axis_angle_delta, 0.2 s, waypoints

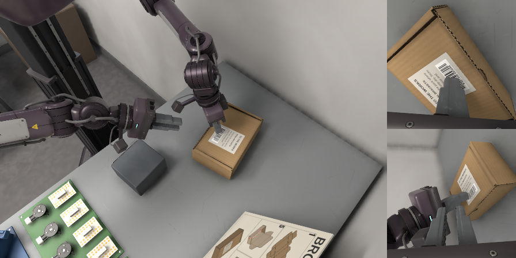R 441 -46 180, 74 54 -40, -27 -31 -91, 13. L 526 47 94, 31 -2 -95, -67 71 -23, 0. Base. Camera 679 -349 749, -28 46 -84, 87 50 -2

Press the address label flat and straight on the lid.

right position: 0.1 0.0 -0.1; rotation: -0.08 0.96 -0.27 0.1
left position: 0.0 0.0 -1.5; rotation: -0.19 0.98 0.03 0.1; gripper: 0.0
base: 0.0 0.0 0.0
